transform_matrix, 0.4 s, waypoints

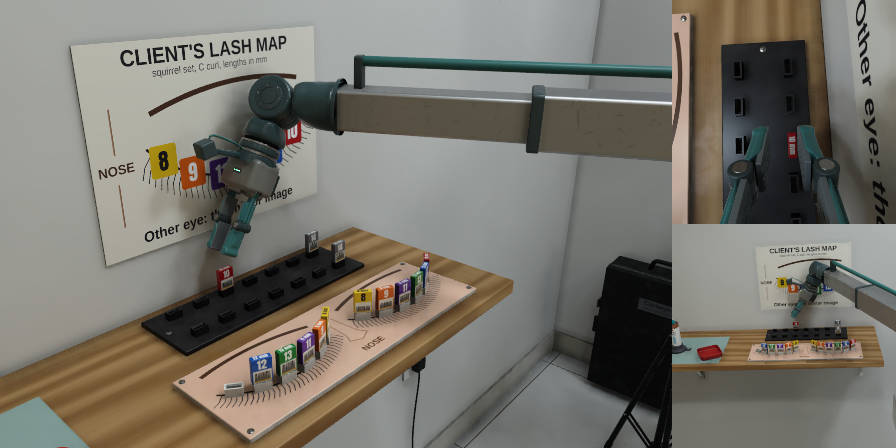R 918 544 91, 0 52 -86, 100 -2 0, 22. Camera 215 1049 461, 63 -68 -37, -73 -68 -1
matrix: 0.015 1.000 0.004 0.918 0.856 -0.015 0.517 0.544 0.517 -0.004 -0.856 0.091; gripper: 0.022

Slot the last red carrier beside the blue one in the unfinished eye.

matrix: 0.003 1.000 -0.001 0.925 0.857 -0.002 0.516 0.540 0.516 -0.002 -0.857 0.045
